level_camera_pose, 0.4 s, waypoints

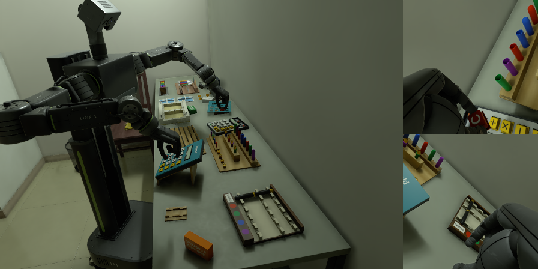R -126 427 705, 0 100 0, 99 0 16, 14, tips 13 21 105, 13 58 106, 6 36 62, -8 33 55, -18 33 50. L 79 500 1287, 0 100 -1, -93 0 36, 8, tips 12 -24 104, 13 -53 105, 6 -37 56, -8 -35 50, -18 -34 46. Base. Camera 640, -3 45 89, 100 7 0
R469607426500600500599500516014t500500500i500500500m500500500r500500500l500500500 L520625572500600499407500536008t500500500i500500500m500500500r500500500l500500500 B500500500

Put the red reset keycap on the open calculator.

R468607426500600500599500516013r500500499 L520625571500600500407500536000t500494499i501506499m500501501l501500500 B477537517
